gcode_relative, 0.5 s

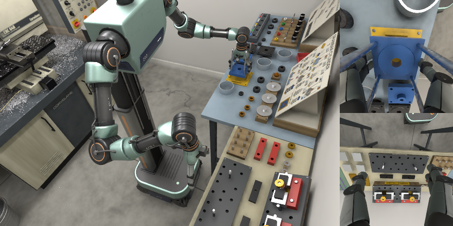R 438 -361 1098, 12 2 -99, 0 100 2, 126, tips 0 -75 146, 12 74 147, -12 74 147. L 423 457 911, -1 0 -100, -99 11 1, 93, tips 0 55 146, 12 -55 147, -12 -55 147. Base. Camera 611 -734 1866, -36 57 -74, 91 39 -15

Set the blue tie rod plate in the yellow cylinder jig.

T2 G91 G1 X1.3 Y-0.1 Z-14.8 A0.0 B0.0 C0.0 S78.3
